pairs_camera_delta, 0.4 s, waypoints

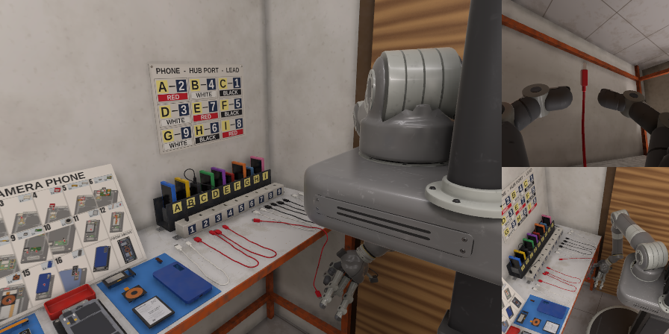R 262 422 1081, -62 71 32, -16 28 -95, 27, tips 0 -26 158, 30 125 156, 0 24 160, -30 123 159. Base. Camera 1267, -4 -96 -27

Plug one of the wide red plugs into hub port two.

position x=-30 y=+22 z=+11 rotation rx=+1.8 ry=+7.5 rz=-12.9 grip=+1 thumb thumb_x=+0 thumb_y=+0 thumb_z=+0 index index_x=+0 index_y=+0 index_z=+0 middle middle_x=+0 middle_y=+0 middle_z=+0 ring ring_x=+0 ring_y=+2 ring_z=-1 | base forward=+0 left=+0 turn_left=+0.0
